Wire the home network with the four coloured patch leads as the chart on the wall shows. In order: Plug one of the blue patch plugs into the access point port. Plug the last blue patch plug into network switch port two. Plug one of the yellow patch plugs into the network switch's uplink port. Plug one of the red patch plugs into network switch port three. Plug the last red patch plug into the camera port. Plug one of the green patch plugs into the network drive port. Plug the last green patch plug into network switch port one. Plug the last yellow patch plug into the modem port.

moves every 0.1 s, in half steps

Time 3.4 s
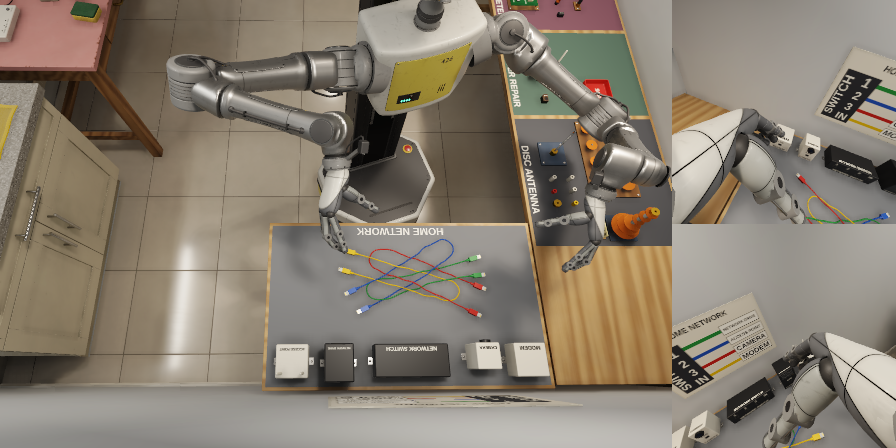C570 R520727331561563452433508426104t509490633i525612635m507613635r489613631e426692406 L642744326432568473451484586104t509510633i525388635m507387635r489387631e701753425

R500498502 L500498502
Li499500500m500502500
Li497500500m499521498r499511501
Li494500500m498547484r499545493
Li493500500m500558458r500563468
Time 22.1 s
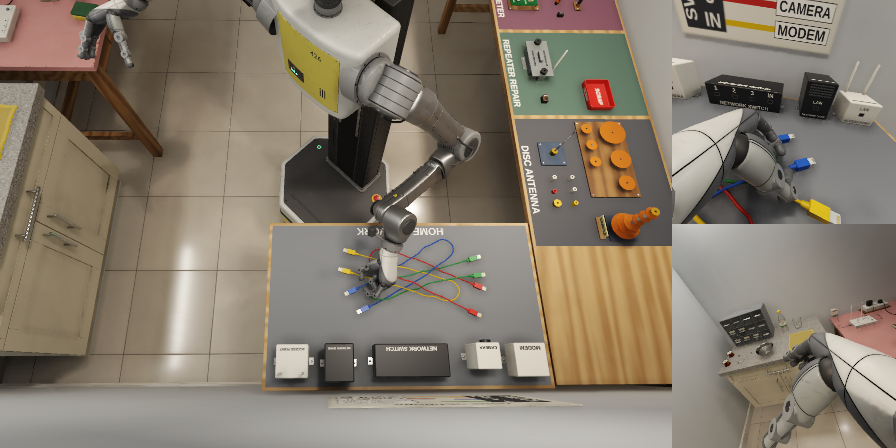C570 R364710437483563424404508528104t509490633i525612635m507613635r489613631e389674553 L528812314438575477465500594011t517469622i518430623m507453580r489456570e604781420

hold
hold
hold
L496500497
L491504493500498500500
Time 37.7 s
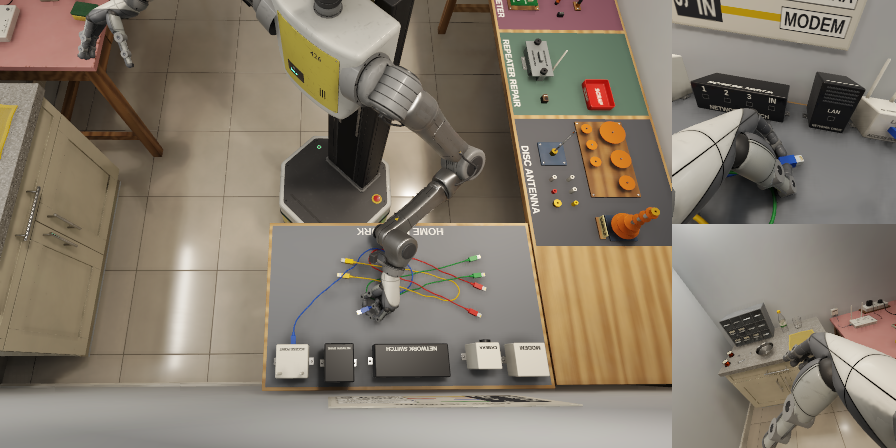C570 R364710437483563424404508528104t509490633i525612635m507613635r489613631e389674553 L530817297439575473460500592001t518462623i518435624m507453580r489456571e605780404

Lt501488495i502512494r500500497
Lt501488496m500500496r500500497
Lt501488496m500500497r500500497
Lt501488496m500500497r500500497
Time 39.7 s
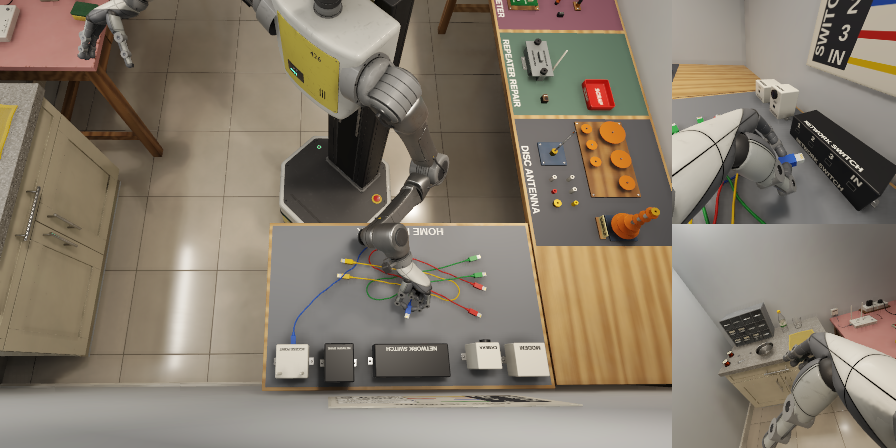C570 R364710437483563424404508528104t509490633i525612635m507613635r489613631e389674553 L561801294483575435403498523001t518461622i519436623m507451568r489454560e581796405

L538534461502458500500t500489495
L522538459502466500500t500489495
L511530467500478498500t500488496
L503518478t500488496
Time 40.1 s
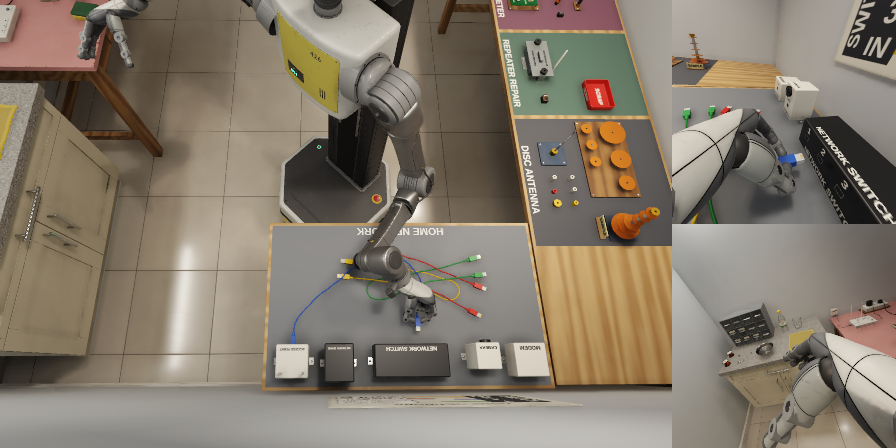C570 R364710437483563424404508528104t509490633i525612635m507613635r489613631e389674553 L567809286499575434400498499001t518461622i519436623m507451568r489454560e572799396

L501510490t500488496
L501504496t500488496
Lt500488496
L502500498t500489495
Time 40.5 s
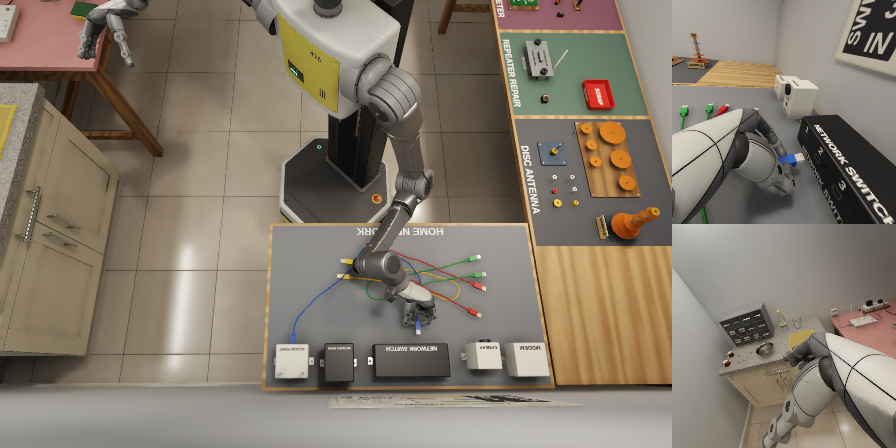C570 R364710437483563424404508528104t509490633i525612635m507613635r489613631e389674553 L567810284500575434400499498001t518461622i519436623m507451568r489454560e571799395

Lt500489495
Lt500489495
Lt500488496
Lt500488496
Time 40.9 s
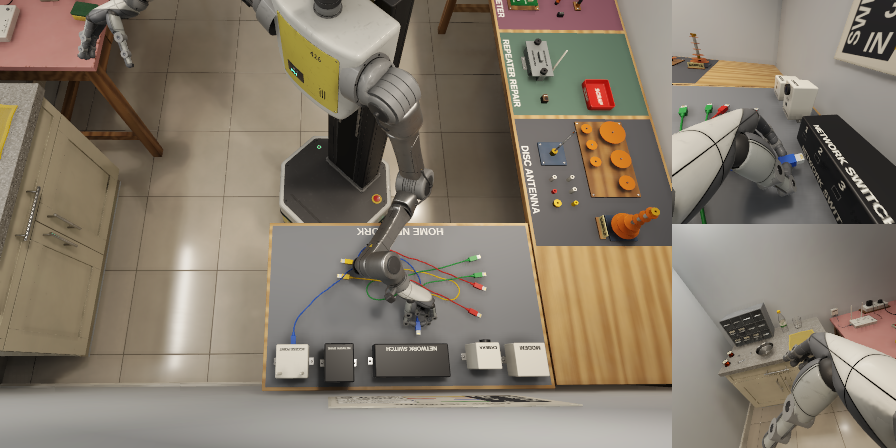C570 R364710437483563424404508528104t509490633i525612635m507613635r489613631e389674553 L567810284500575434400499498001t518461622i519436623m507451568r489454560e571799394

Lt500488496
Lt500488496
L500498500502498500500t500488496
L498496490514498502500t500488495
L495494477524496502500t500489495
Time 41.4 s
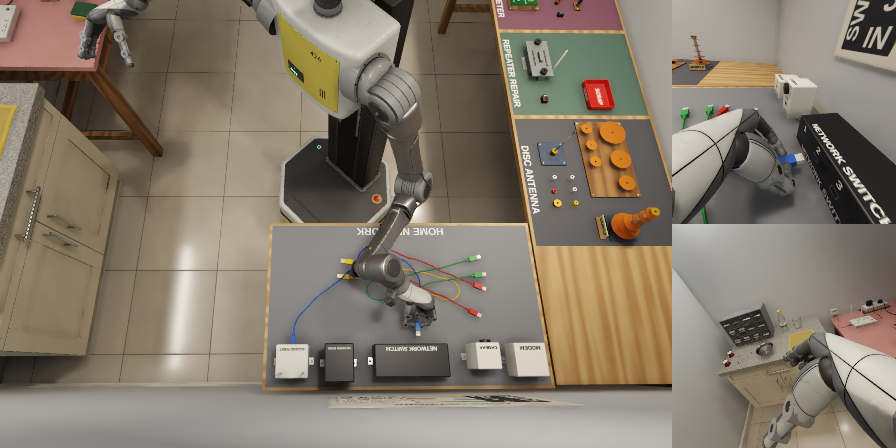C570 R364710437483563424404508528104t509490633i525612635m507613635r489613631e389674553 L566810283500579439400498497001t518461622i519436623m507451568r489454560e570799392

L498496475522496501500t500489495
L499496478512498500500t500489496
L500498486t500488496
L501496492502500500500t500488496e504494486
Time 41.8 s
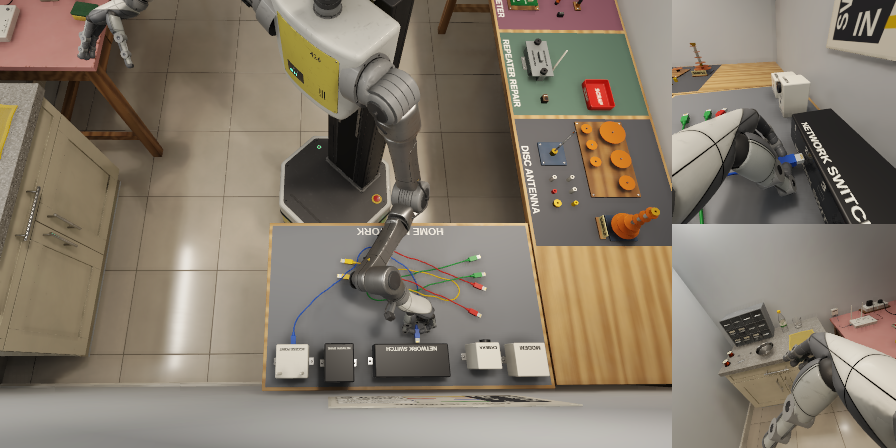C570 R364710437483563424404508528104t509490633i525612635m507613635r489613631e389674553 L566810279501584445400498495001t518461622i519436623m507451568r489454560e567797383

L503498494t500488496
L501500492t500488496
L501502492t500488495
L501500492t500488495
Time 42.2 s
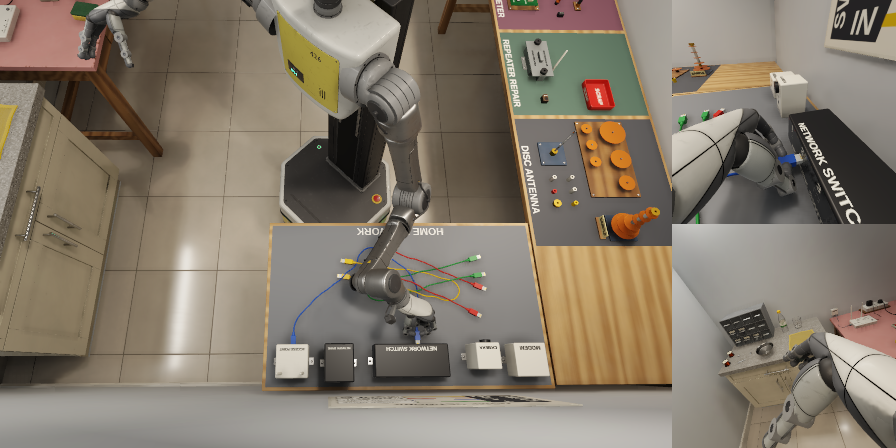C570 R364710437483563424404508528104t509490633i525612635m507613635r489613631e389674553 L566810277501584446400498495001t518461622i519436623m507451568r489454560e567797381

Lt500488495
Lt500489496
Lt500489496
Lt500489496
Lt500486494i502514494
L500500498t501477489i504522488m500500501r500500501
L501500496t502473486i505525484
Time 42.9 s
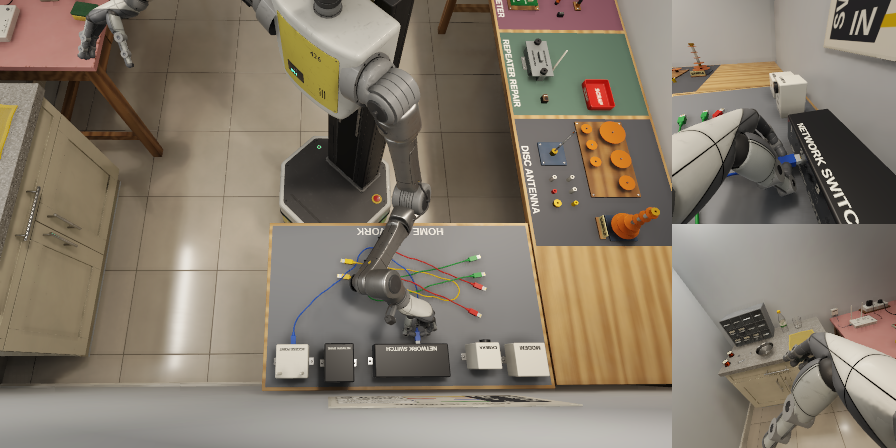C570 R364710437483563424404508528104t509490633i525612635m507613635r489613631e389674553 L566810277501584446400498495001t518461622i519436623m507451568r489454560e567797381

L501500492t502472486
L501500490t502473486i504526484
L500502488t502473486m500500499r500500499
L500502486t502473486
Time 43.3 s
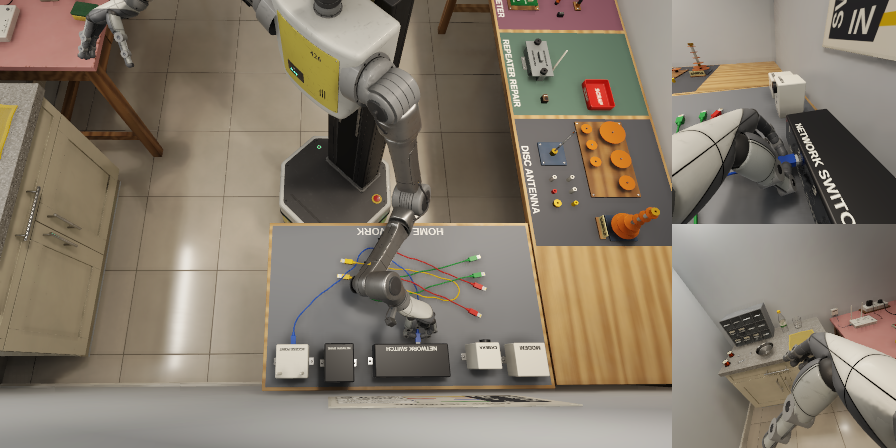C570 R364710437483563424404508528104t509490633i525612635m507613635r489613631e389674553 L566810276501584446400498495000t518460622i520436623m507451568r489454561e567796380

L500500484t502473487
L501502482t502473487
L500502484t502473487
L501502482t503472487
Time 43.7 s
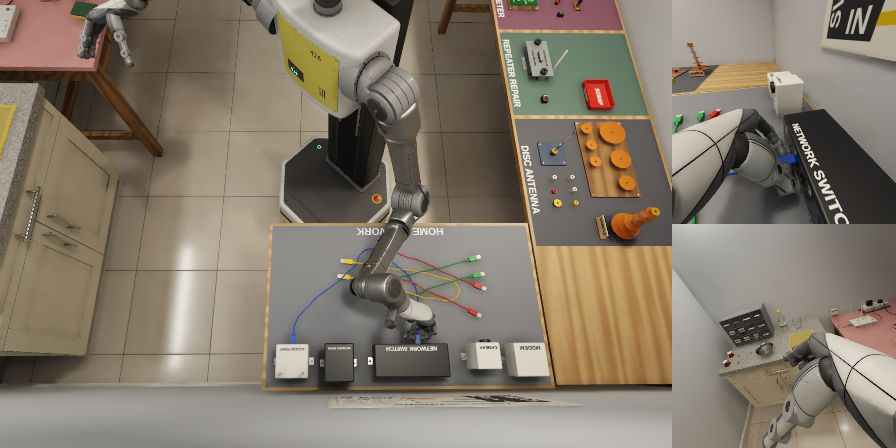C570 R364710437483563424404508528104t509490633i525612635m507613635r489613631e389674553 L566810274502584446400498495000t518461622i520436623m507451568r489454560e566796378

Lt503472487
Lt503472487
Lt503472486
Lt503472486
L502502486t503472486
L501500494t503472487
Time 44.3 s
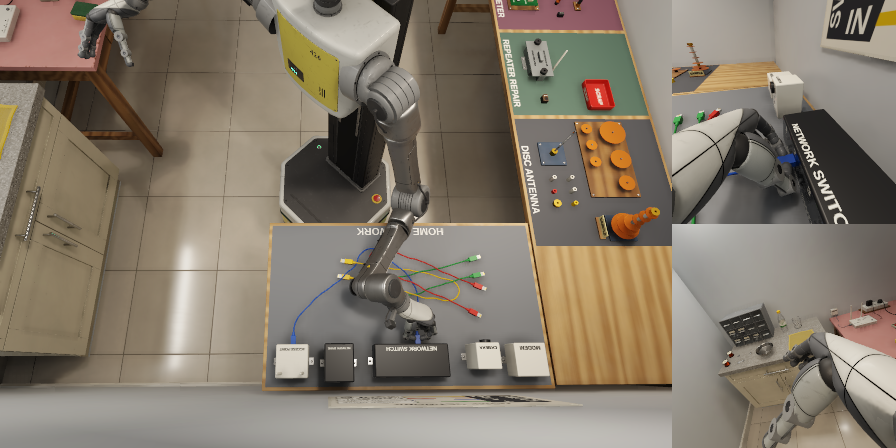C570 R364710437483563424404508528104t509490633i525612635m507613635r489613631e389674553 L566810274501584446400498495000t518461622i520436623m507451568r489454560e566796378

L502498502t503472487
L501498506t503473487i505526484
L501498508t503473486
Lt503473486
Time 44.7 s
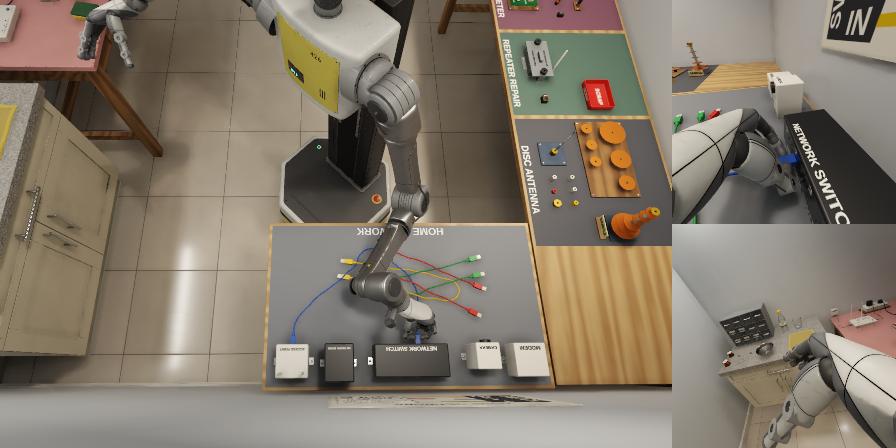C570 R364710436483563424404508528104t509490633i525612635m507613635r489613631e389674553 L566810275501584446400498495000t518460622i519436623m507451568r489454560e566796379

L501498506t503473486
Lt503473486
Lt503473486
Lt503473486
Lt503473486
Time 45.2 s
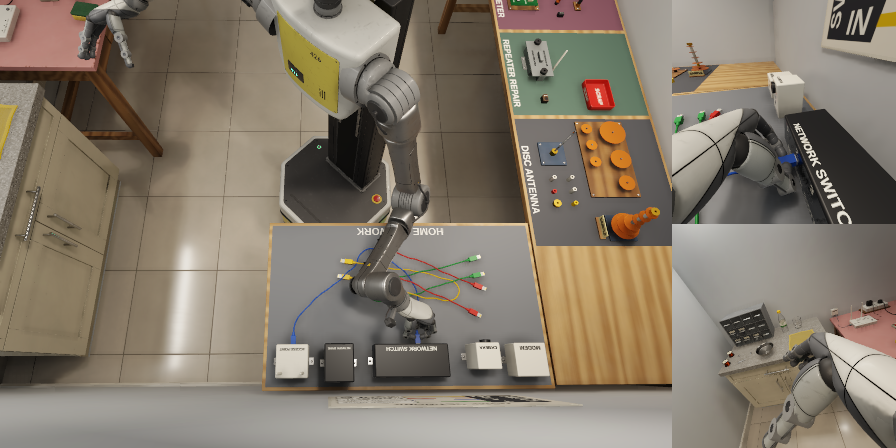C570 R364710437483563424404508528104t509490633i525612635m507613635r489613631e389674553 L566810275501584446400498495000t518460622i519436623m507451568r489454560e566796379

L503500496t503473486
L502502486t503476488i505523486
Lt501490496i502510495
L501500492t500501500i500500501
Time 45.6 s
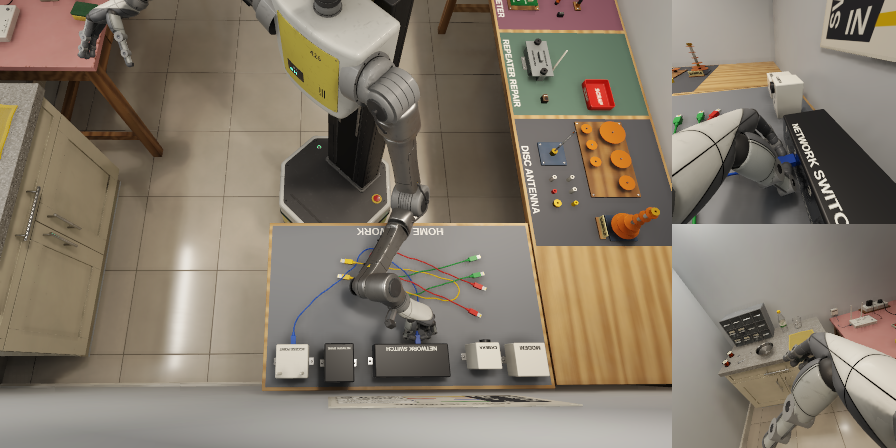C570 R364710437483563424404508528104t509490633i525612635m507613635r489613631e389674553 L566810274501584446400498495001t518461622i519436623m507451568r489454560e566796379

L503500496i500499500
L504500501t500501500
L504500503i500499499
Lt500502500i500498500
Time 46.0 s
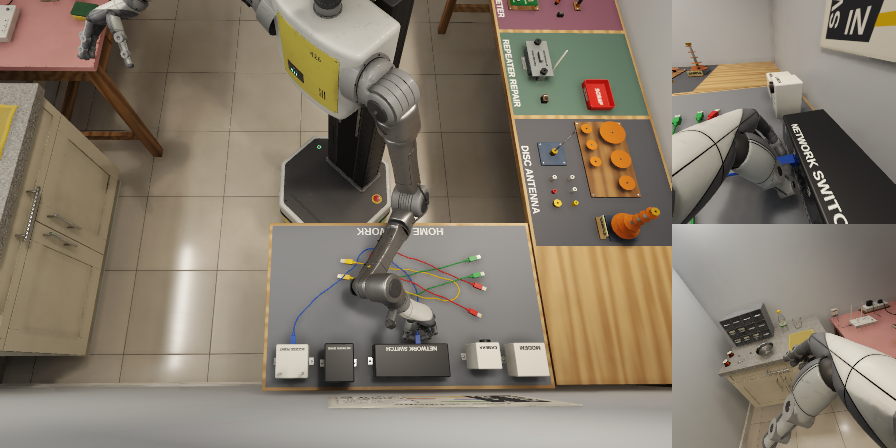C570 R364710437483563424404508528104t509490633i525612635m507613635r489613631e389674553 L566810274501584446400498495004t517463622i518434623m507451568r489454560e566796379

Lt499503500i499497500
hold
L502498502t500502500i500499500m500501502r500501502
L501490506i500501500m500501506r500501505
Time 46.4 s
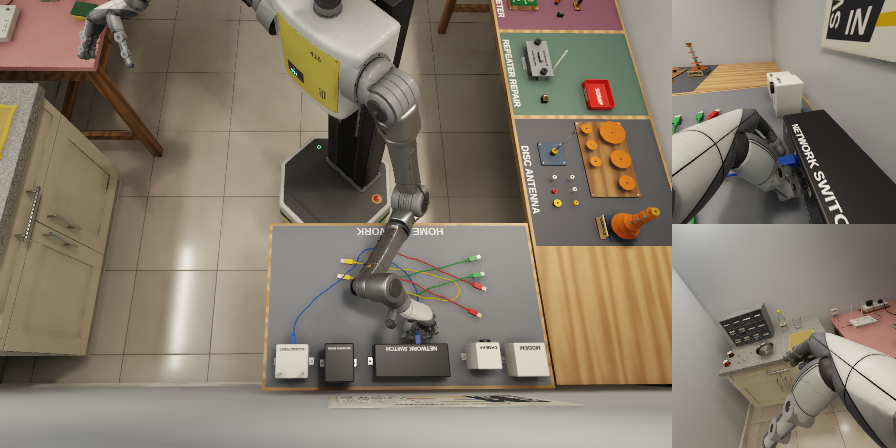C570 R364710437483563424404508528104t509490633i525612635m507613635r489613631e389674553 L566810274501584446400498495008t517466622i518432623m507452569r489454561e566796379

L500480512t500501500m500502508r500501507e510498501
L497468522500510502500m500501508r500501506
L493460533498520502500t500501500i500499500m499500506r500501505
L486460542498532502500t499505500i499495500r500501504
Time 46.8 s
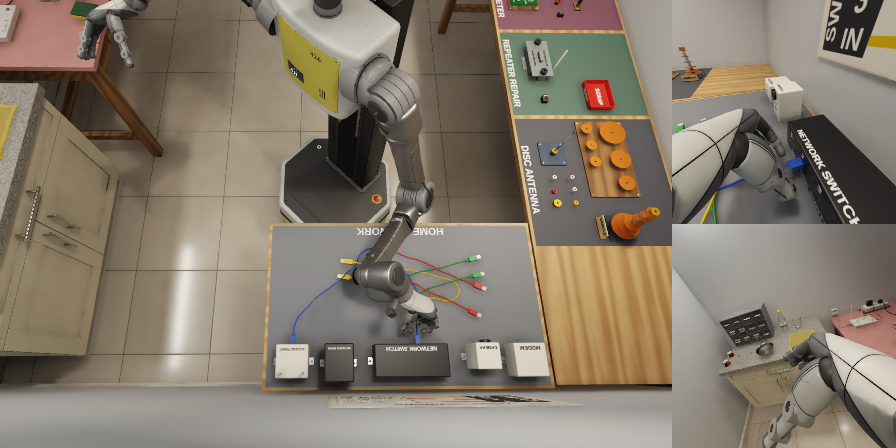C570 R364710437483563424404508528104t509490633i525612635m507613635r489613631e389674553 L565803280495583445400498505008t517467622i518432623m507453578r489456569e570796382

L479466547498544502500m500500502r500501503
L473476548497550504500m500500502e565490566
L469486546495552503500
L469496542495554503500
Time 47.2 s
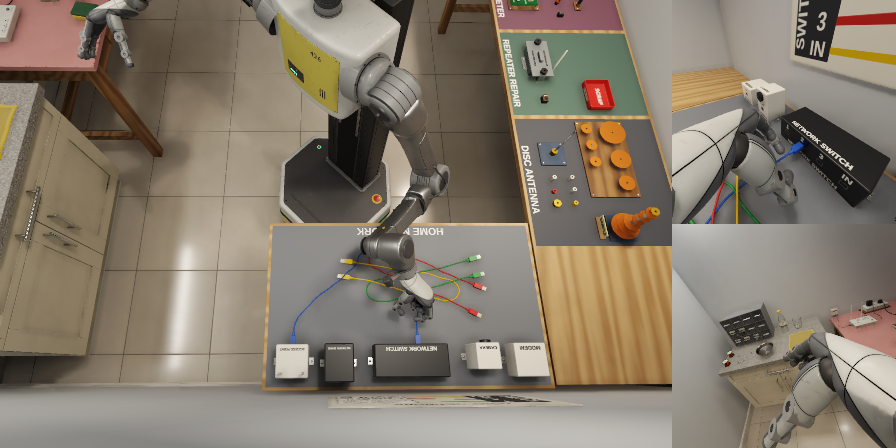C570 R364710437483563424404508528104t509490633i525612635m507613635r489613631e389674553 L558799290475582449409497540014t516471622i518427624m507453580r489457571e582794395

L468500540497554504500
L466502535497554506500e568466557
L467504533495554505500e572458549
L469506534495554505500e568454543
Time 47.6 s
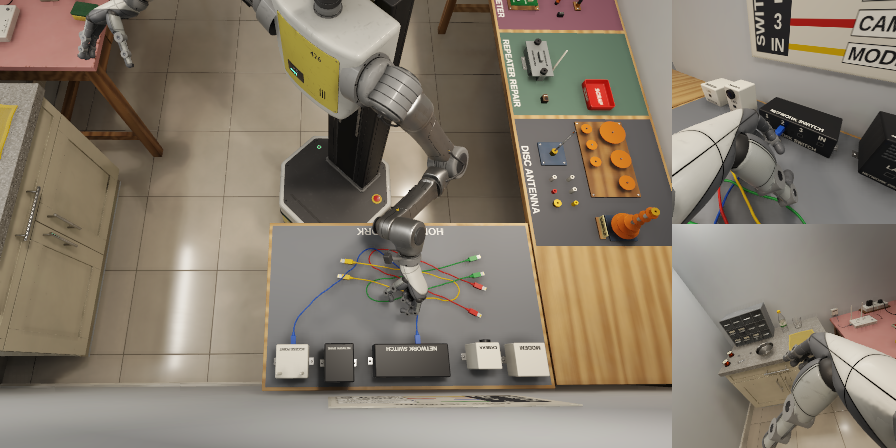C570 R364710437483563424404508528104t509490633i525612635m507613635r489613631e389674553 L549799298455580461431497572014t516471622i518427624m507453580r489457571e596788407

L469506534497552506500e568448534
L467506533497552506500
L467508531497554504500
L467510533495554503500
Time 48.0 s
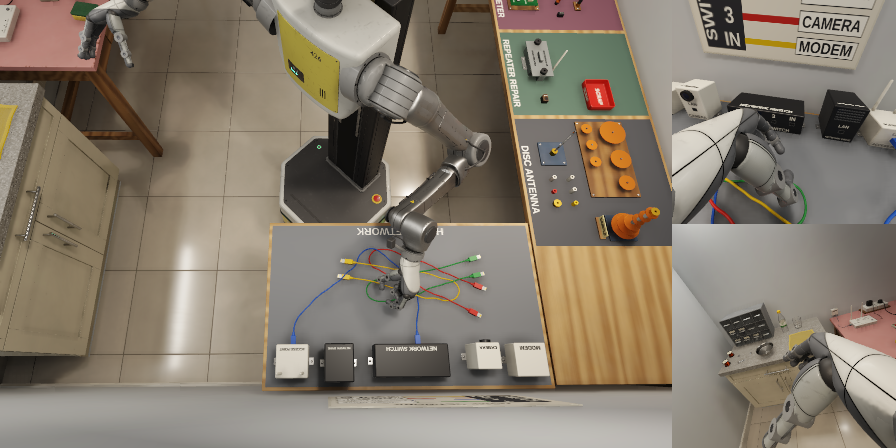C570 R364710437483563424404508528104t509490633i525612635m507613635r489613631e389674553 L541801305442579480463497593014t516471622i518427624m507453580r489457571e609777412

L465512533495554505500
L460516535497554506500
L460520535497552504500
L462524535497544504500
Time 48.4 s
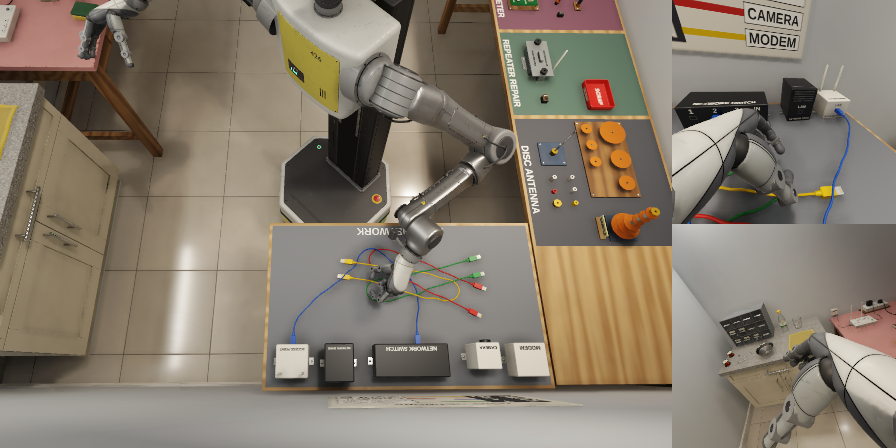C570 R364710437483563424404508528104t509490633i525612635m507613635r489613631e389674553 L532804314436577501501499600014t516471622i518427624m507453580r489457571e621763408

L465524531497536504500
L474522524500524502500
L483516516
L491510509
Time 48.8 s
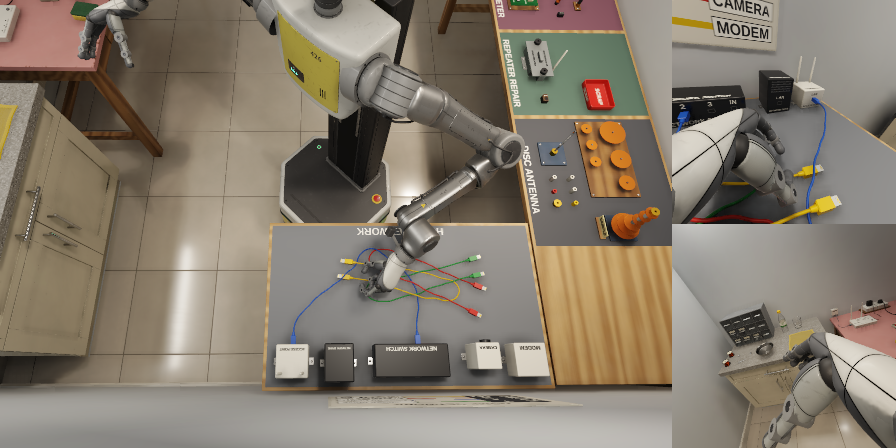C570 R364710437483563424404508528104t509490633i525612635m507613635r489613631e389674553 L527809319436576509515500599014t516471622i518427624m507453580r489457571e624758402

L497506506
L500502502500502500500
hold
L502500500
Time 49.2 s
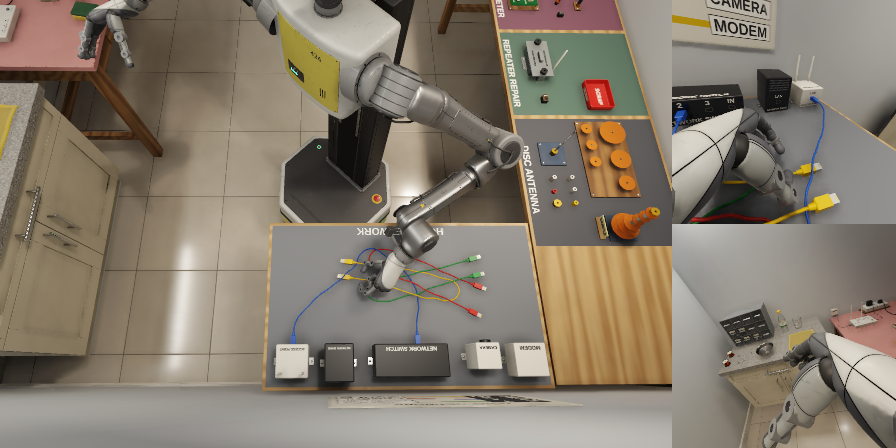C570 R364710437483563424404508528104t509490633i525612635m507613635r489613631e389674553 L527809319436576510515500599014t516471622i518427624m507453580r489457571e624758402

L502500502
hold
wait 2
L496506501
L489512504500498500500
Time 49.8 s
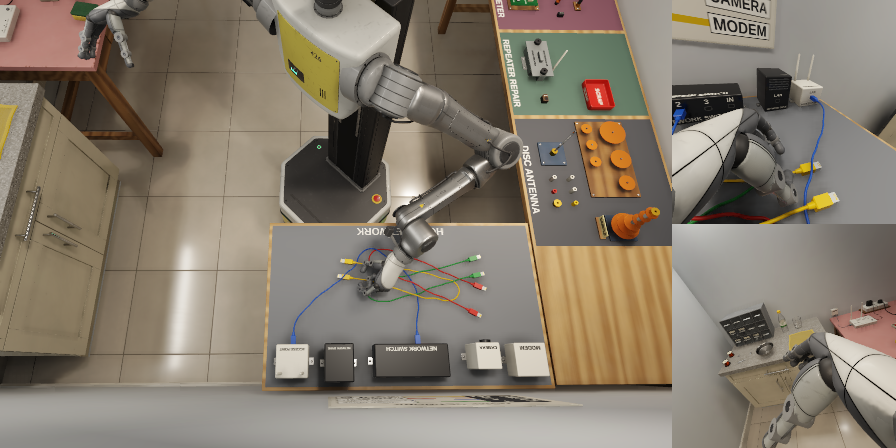C570 R364710437483563424404508528104t509490633i525612635m507613635r489613631e389674553 L526810320436576510515500599014t516471622i518427624m507453580r489457571e623759402

L483524506
L479530505500496502500
L483528506
L487520504
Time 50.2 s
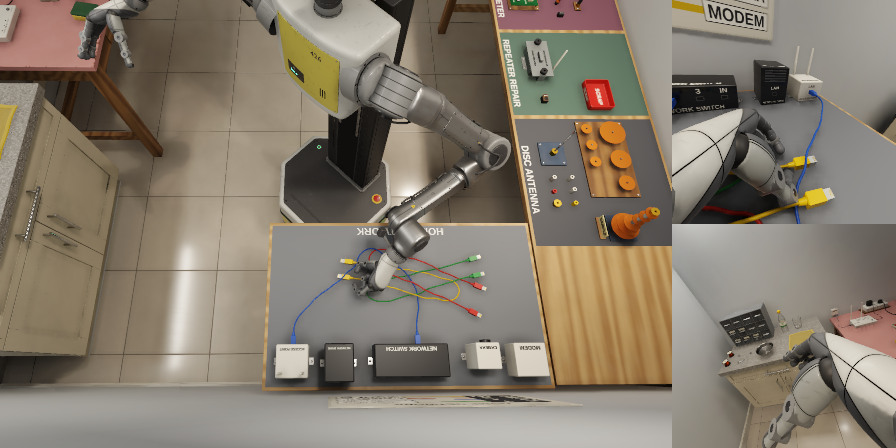C570 R364710437483563424404508528104t509490633i525612635m507613635r489613631e389674553 L522816320435576509513500599014t516471622i518427624m507453580r489457571e618766405

L488510502
L483502504
L479498503
L479498503t500498500i500502500
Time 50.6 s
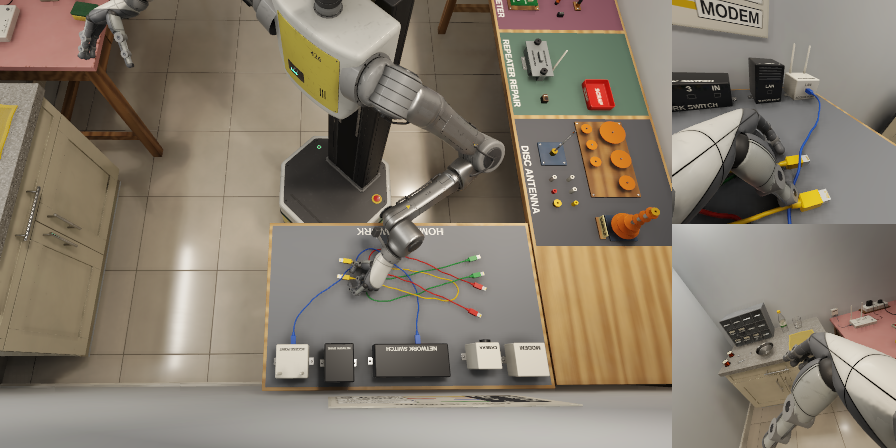C570 R364710437483563424404508528104t509490633i525612635m507613635r489613631e389674553 L518817321435576509513500599014t516471622i518427624m507453580r489457571e615770405

L485500504t501495500i501505500
L491502503
L496502501t501495500i501505500
Lt501495500i500505500
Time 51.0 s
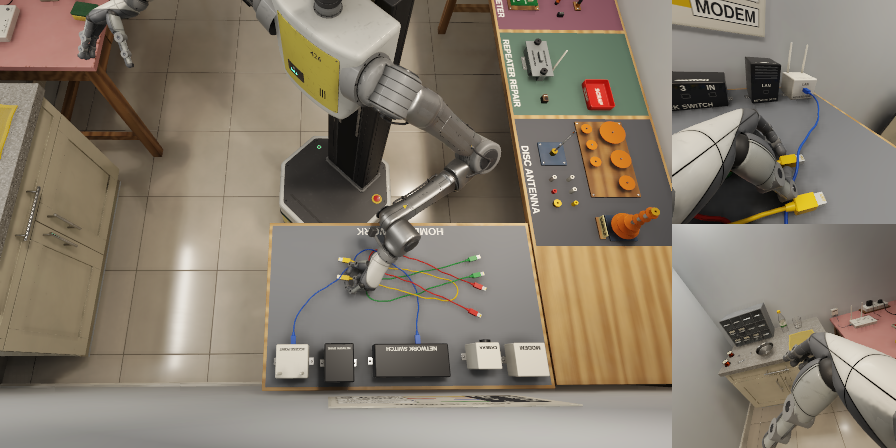C570 R364710437483563424404508528104t509490633i525612635m507613635r489613631e389674553 L516817321435576509513500599007t517466622i519433624m507453580r489457571e613772405

Lt501495500i500505500
Lt501495500i500505500
Lt500498500i500501500
Lt501495499i501505498m500500499
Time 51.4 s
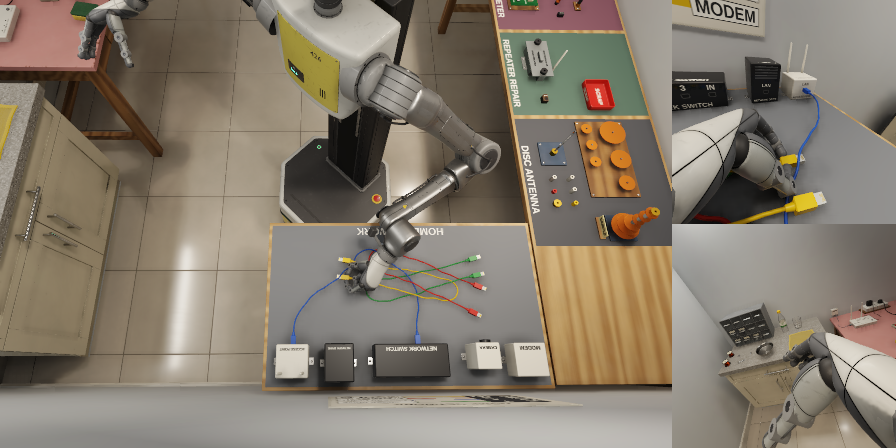C570 R364710437483563424404508528104t509490633i525612635m507613635r489613631e389674553 L516817321435576509513500599002t517463623i518435624m507453580r489457571e613772405

Lt501490496i502510495m500500497r500500497
Lt501487495i502514494m500500496
Lt501488495i502513494r500500497
Lt501488496m500500497r500500497
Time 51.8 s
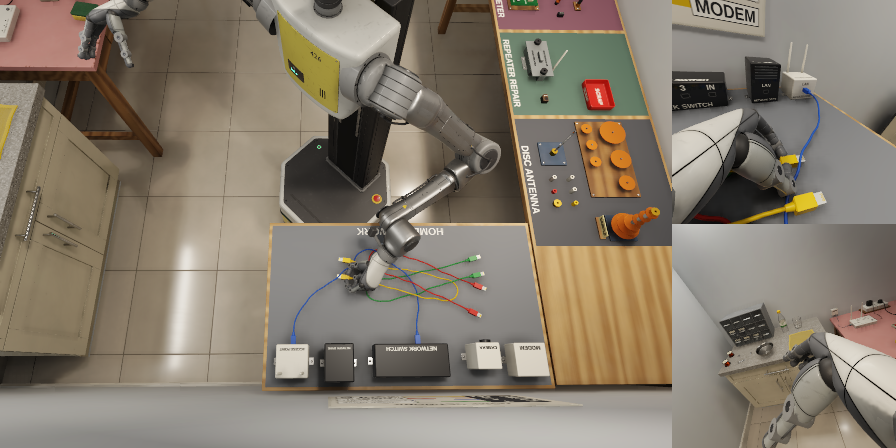C570 R364710437483563424404508528104t509490633i525612635m507613635r489613631e389674553 L516817321435576509513500599000t518461622i519437624m507453576r489457568e613772405

Lt501488496m500500497r500500497
Lt501488496m500500497r500500497
L504498501t501488495m500500497r500499497
L512496500t501488495m500500497r500499497
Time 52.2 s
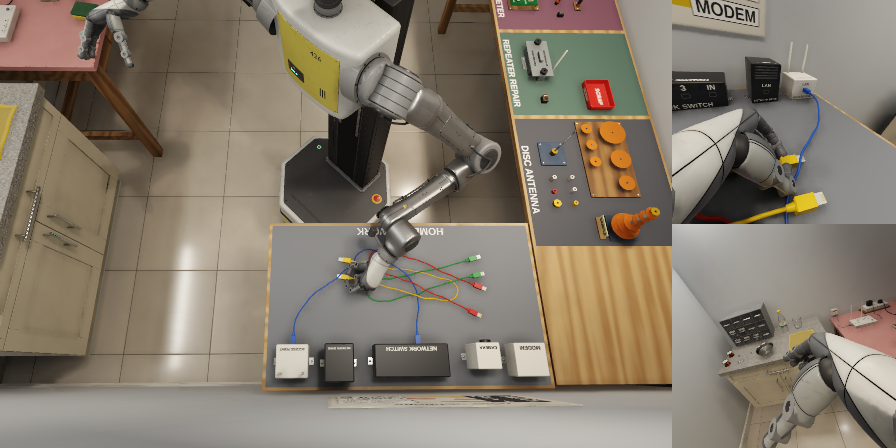C570 R364710437483563424404508528104t509490633i525612635m507613635r489613631e389674553 L516817321435576509513500599000t518461622i519437624m507453572r489456564e613772405

L525494498t501488495m500500497r500499497e521476497
L543486494500496500500t501488496m500500497r500499498e530466504
L556476490500488500500t501488496m500499498r500499498
L552462492500474500500
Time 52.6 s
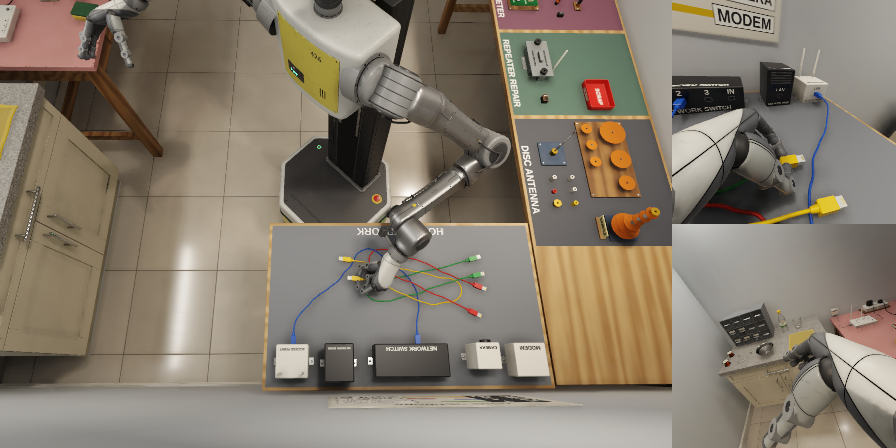C570 R364710437483563424404508528104t509490633i525612635m507613635r489613631e389674553 L526814319435576505507500600000t518461622i519437624m507453569r489455561e618766407

L537452493500458500500t501488495m500499499r500498499
L524450491500448500500t501488495m500499499
L514452488500446500500t501488496
L513462480500446500500t501488496
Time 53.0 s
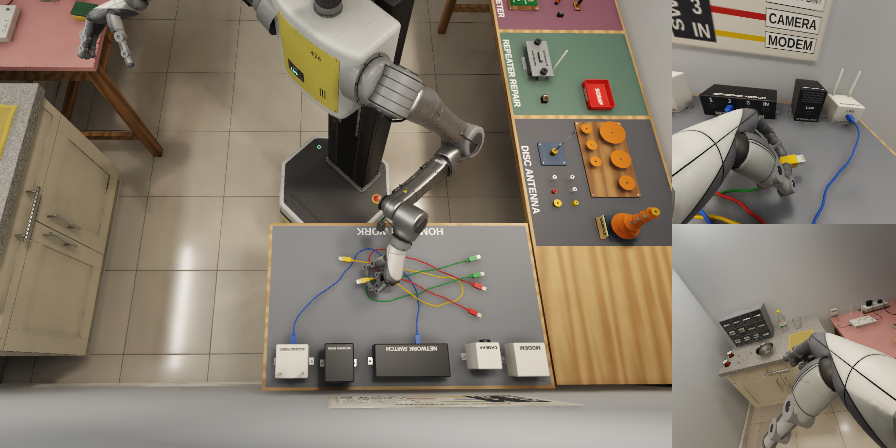C570 R364710437483563424404508528104t509490633i525612635m507613635r489613631e389674553 L531803316437576482471500596001t518461622i519437624m507452568r489453560e606779421

L516472474500446500500e401574515
L517482470502446502500t501488495e397568499
L517486466502446502500t501488495e397562487
L517494466500444500500t501488496e418546467
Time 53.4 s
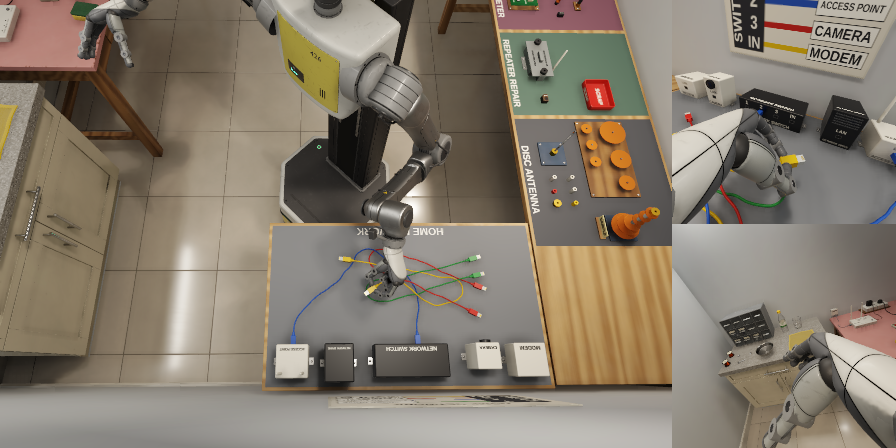C570 R364710437483563424404508528104t509490633i525612635m507613635r489613631e389674553 L535800308448575460437498578001t518461622i519437624m507452568r489453560e586793422

L517498466500444498500t501488496e447530450
L516502464500446498500e450526440
L514506460500446500500t501488495e434528440
L512510459502446500500t501488495e437524432
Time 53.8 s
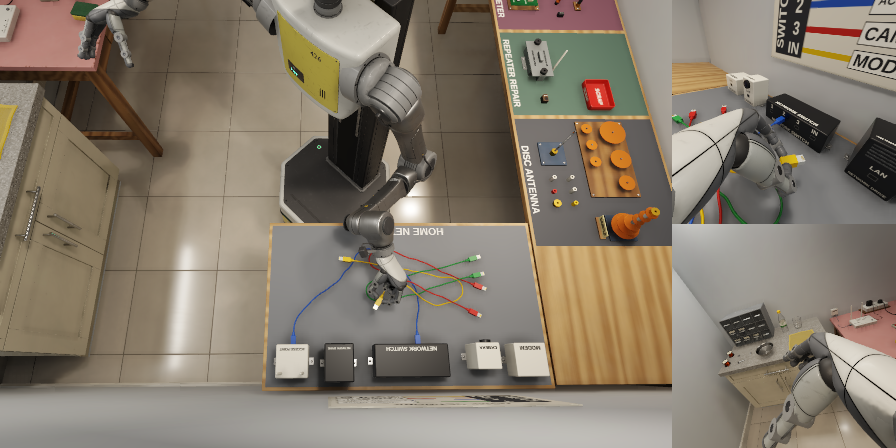C570 R364710437483563424404508528104t509490633i525612635m507613635r489613631e389674553 L539801300468575443412498547001t518461622i519437624m507452568r489453560e574799412

L508514459502446500500t501488496e436518428
L507518456500446500500t501488496e424516430
L505524456500448500500e415514435
L502528458502454500500t501488495e422508440
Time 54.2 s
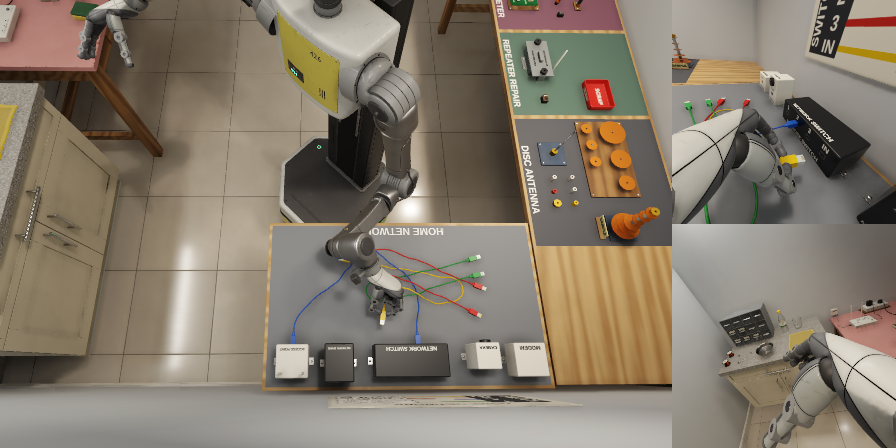C570 R364710437483563424404508528104t509490633i525612635m507613635r489613631e389674553 L542805290490576435401497511001t518461622i519437624m507452568r489453560e559802398

L499526464502464500500t501488495
L500522472500478498500t501488496
L501516482500490498500t501488496
L501508490
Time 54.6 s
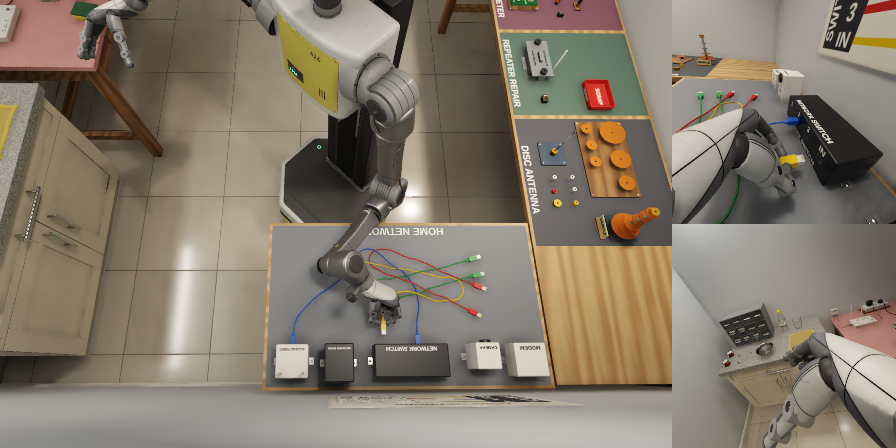C570 R364710437483563424404508528104t509490633i525612635m507613635r489613631e389674553 L542810285500576435400498497001t518461622i519437624m507452568r489453560e550802390

L501504496t501488495
L500502498t501488495
Lt501488496
Lt501488496
hold
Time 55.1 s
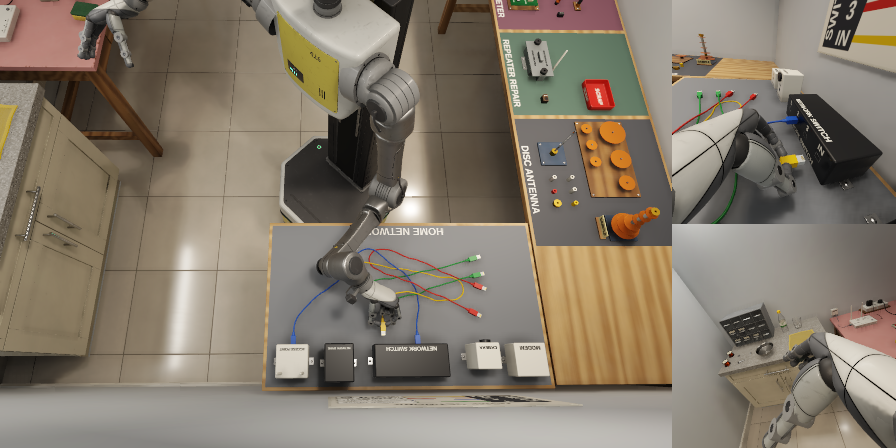C570 R364710437483563424404508528104t509490633i525612635m507613635r489613631e389674553 L542810284500576435400498497001t518461622i519437624m507452568r489453560e550802390

Lt501488495
Lt501488495
Lt501488496
Lt501488496
L502498498
L501498490498500502500t501488495
L501500482496500501500t501488495
L501500478496500501500t501488496
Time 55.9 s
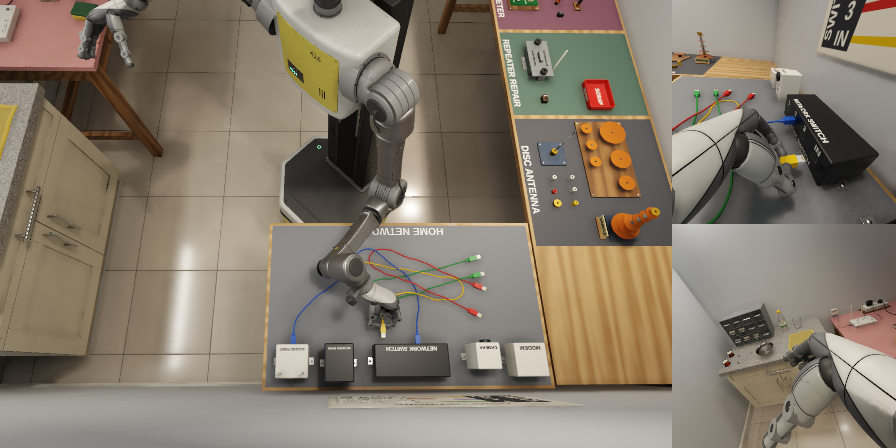C570 R364710437483563424404508528104t509490633i525612635m507613635r489613631e389674553 L541810282500575434400497497001t518461622i519437624m507452568r489453560e550802389

L501498480t501488496
L502498486
L501498490498500500500t501488495
L501500492t501488495
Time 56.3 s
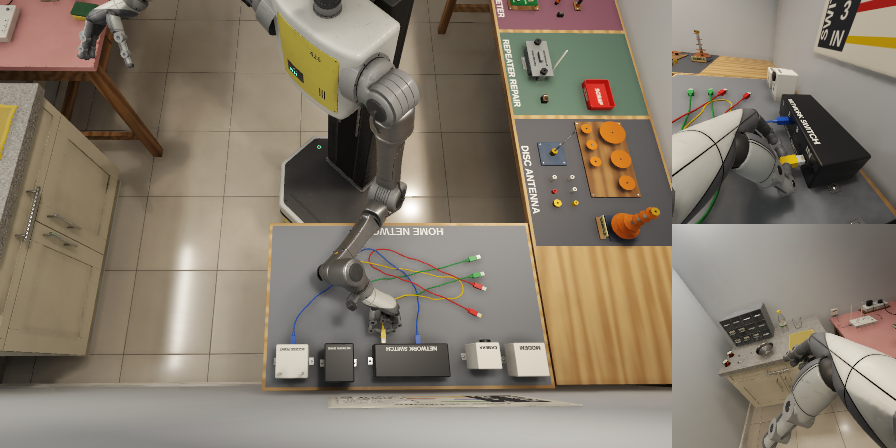C570 R364710437483563424404508528104t509490633i525612635m507613635r489613631e389674553 L541810279500574433400497497001t518461622i519437624m507452568r489453560e549802386

L501500492t501488496
L503500492t501488496
L503500492
Lt501488496
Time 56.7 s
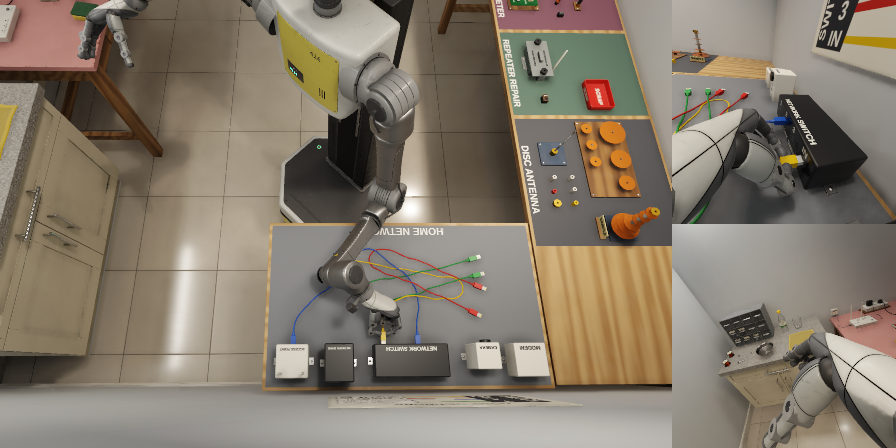C570 R364710437483563424404508528104t509490633i525612635m507613635r489613631e389674553 L541810277500574433400497497001t518461622i519437624m507452568r489453560e549801385

Lt501488496
Lt501488496
Lt501488496
Lt502485494i503514493r500501500
L501500496t503476489i505522487m500500501r500501501
Lt503472486i505526483
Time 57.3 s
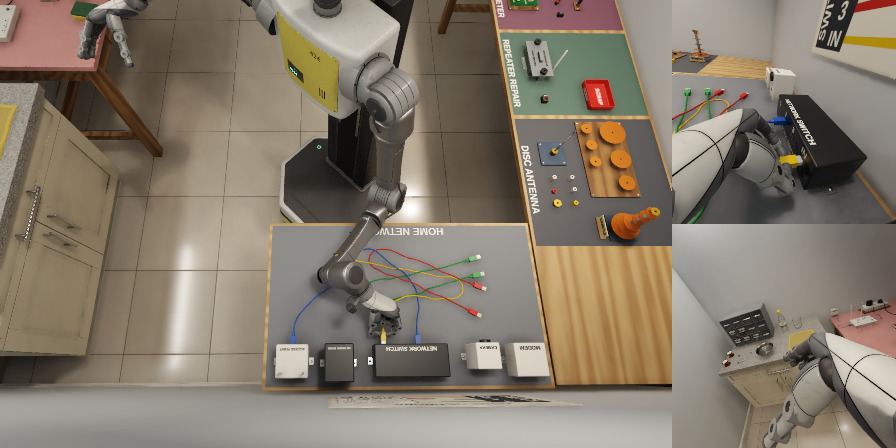C570 R364710437483563424404508528104t509490633i525612635m507613635r489613631e389674553 L541810277500574433400497497001t518461622i519437623m507452568r489454560e549801385

L501502492t503472486i505526483
L501502490t504472486m500500499r500500499
L502502486t503472486
L502502484t503472486
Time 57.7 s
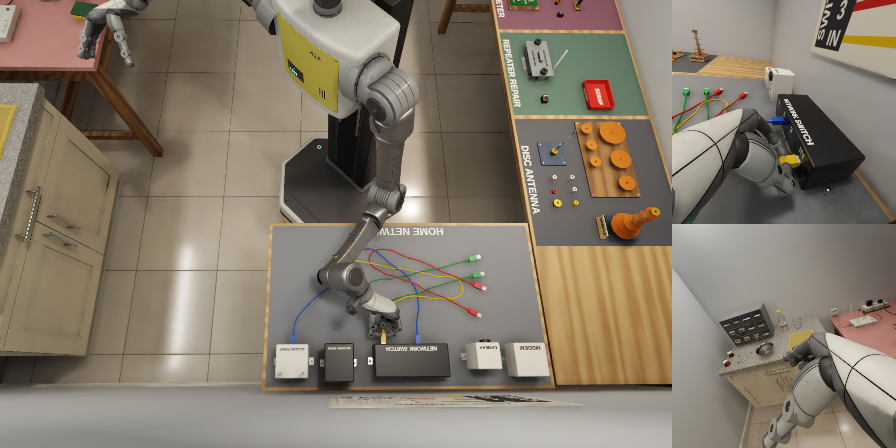C570 R364710437483563424404508528104t509490633i525612635m507613635r489613631e389674553 L541810276500574433400497497001t518461622i519437623m507452568r489454560e549801384

L501502482t503472486
L501504482t503472486
L503504482t503472487
L503504482t503472487e504496484
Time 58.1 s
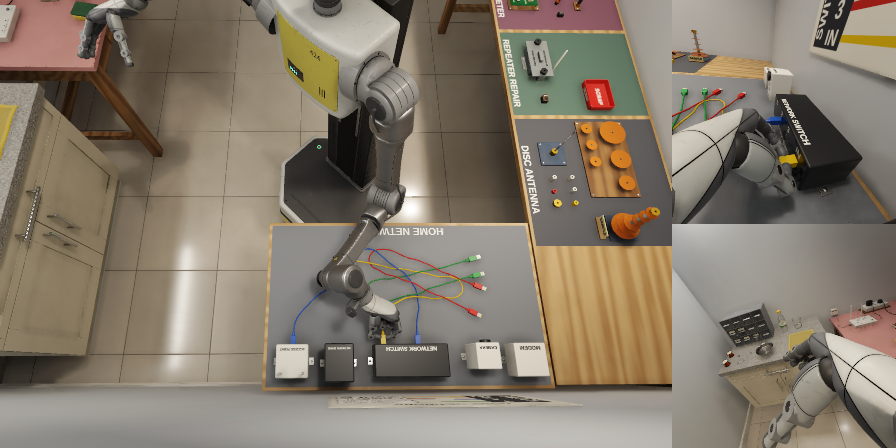C570 R364710437483563424404508528104t509490633i525612635m507613635r489613631e389674553 L541810275500574433400497497001t518462621i519437623m507452568r489454560e548801383

Lt503472487
L503504482t503472487
Lt503471487
Lt503471487
L502504484t503471487
L501502492t503471487
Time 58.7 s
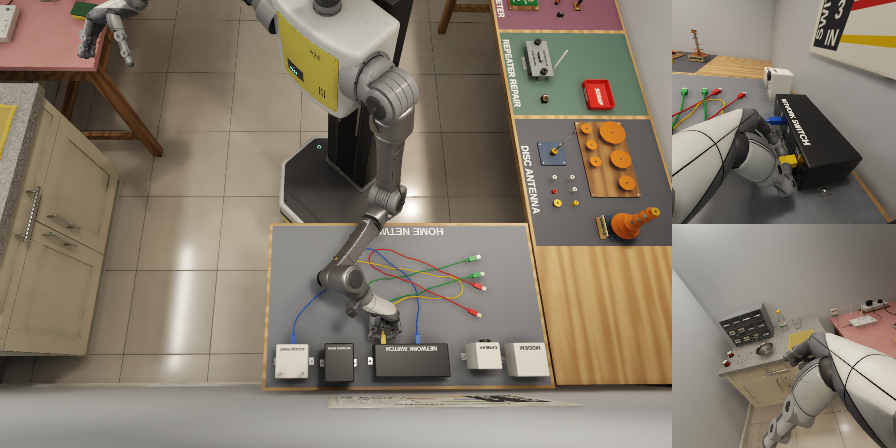C570 R364710437483563424404508528104t509490633i525612635m507613635r489613631e389674553 L541810275500574433400497497001t518462621i519437623m507452568r489454560e549801382

L502500500t503471487
L503500507t503472487
L503500509t503472486
Lt503472486
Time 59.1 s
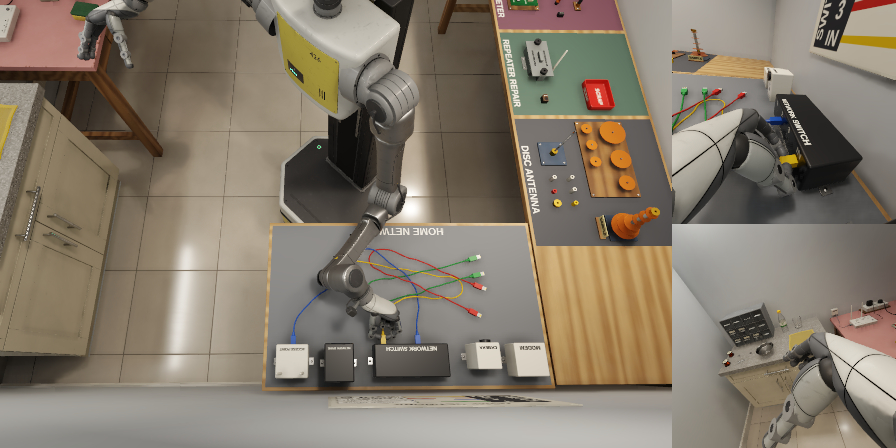C570 R364710436483563424404508528104t509490633i525612635m507613635r489613631e389674553 L541810275500574433400497497001t518461622i519437623m507452568r489454560e549801383

Lt503472486
L501498504t503472486
Lt503472486
Lt503472486
Lt503472486
